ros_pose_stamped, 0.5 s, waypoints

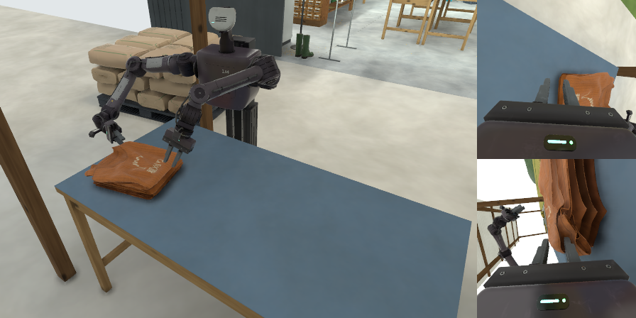R 469 -390 91, 30 93 -21, -6 -20 -98, 30. L 674 63 230, 33 -33 -88, 7 -93 37, 25. Base. Camera 1504 756 962, -74 -36 -57, -43 90 -1
right_pose: {position: {x: 0.4695, y: -0.3899, z: 0.0906}, orientation: {x: -0.767, y: 0.120, z: -0.098, w: 0.622}}
right_gripper: {position: 0.0305}
left_pose: {position: {x: 0.6736, y: 0.0626, z: 0.2299}, orientation: {x: 0.968, y: 0.066, z: 0.159, w: 0.181}}
left_gripper: {position: 0.0255}
base: {forward: 0.0000, left: 0.0000, turn_left: 0.000}

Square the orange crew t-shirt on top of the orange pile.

right_pose: {position: {x: 0.4725, y: -0.3802, z: 0.0910}, orientation: {x: -0.767, y: 0.121, z: -0.098, w: 0.622}}
left_pose: {position: {x: 0.6735, y: 0.0626, z: 0.2300}, orientation: {x: 0.968, y: 0.066, z: 0.159, w: 0.181}}
base: {forward: 0.0002, left: -0.0004, turn_left: 0.000}
